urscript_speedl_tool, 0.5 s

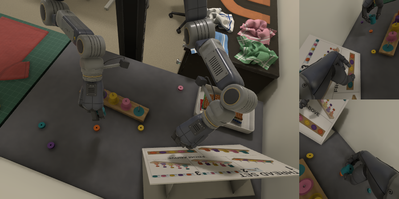R -126 616 289, 0 100 -3, 0 -3 -100, 23, tips 15 27 124, 25 64 125, 6 65 125, -10 42 56, -22 42 51. L 163 593 200, 3 99 10, 84 -8 53, 14, tips 15 -26 125, 15 -67 125, 6 -43 74, -10 -40 66, -21 -39 59. Base. Camera 740, 8 87 49, 100 -9 0

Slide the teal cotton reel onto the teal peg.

speedl(in_tool([0.153, -0.058, -0.009, -0.01, 0.00, -0.10]), a=5) # right
rq_move(235) # right
set_thumb([0.002, 0.001, 0.001]) # right
set_index([0.000, 0.000, 0.000]) # right
set_middle([0.000, 0.000, 0.000]) # right
set_ring([0.000, 0.000, 0.000]) # right
set_little([0.000, 0.000, 0.000]) # right
speedl(in_tool([0.000, 0.001, 0.000, 0.00, 0.00, 0.00]), a=5) # left
rq_move(218) # left
set_thumb([0.000, 0.000, 0.000]) # left
set_index([0.000, 0.000, 0.000]) # left
set_middle([0.000, 0.000, 0.000]) # left
set_ring([0.000, 0.000, 0.000]) # left
set_little([0.000, 0.000, 0.000]) # left
set_base([0.000, 0.000, 0.000])
